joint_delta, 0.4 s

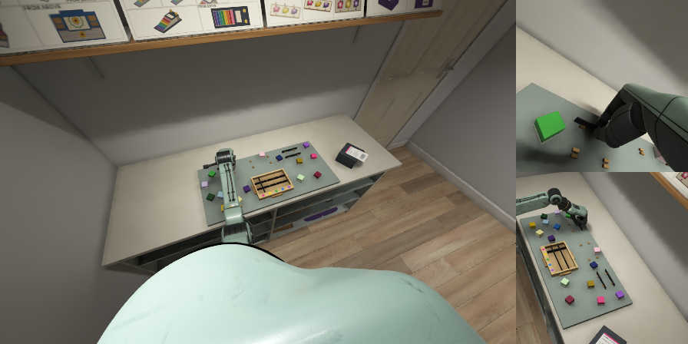R joints 15 26 77 -3 -59 4, 763 -168 43, 10 -4 -99, 94 -31 11, 0, tips 20 45 149, 23 61 150, 8 52 86, -13 48 76. Torso joints 654. Base. Camera 97 -35 826, 54 -28 -79, -46 -89 0

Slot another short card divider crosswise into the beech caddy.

R502499555492445510500t501508498i500494498m500500493r500501495
